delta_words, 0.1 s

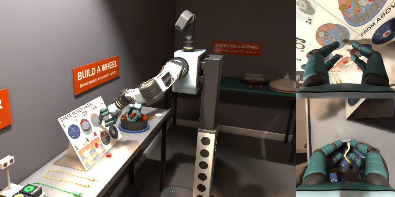R -99 686 1665, -23 84 -48, -92 -3 39, 15, tips 19 -15 130, 19 17 131, -19 17 131, -19 -17 131. L -247 596 1425, -66 75 6, 71 60 38, 28, tips 18 22 132, 19 -22 131, -19 -22 131, -19 22 131. Base. Camera 762, 1 30 95, 100 -2 0

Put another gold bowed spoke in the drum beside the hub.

R down 1 near 1 tipaway 0 open 10t500491502i500502500m500502500r500499500 L right 0 close 1i500500500m500500500 B500500500
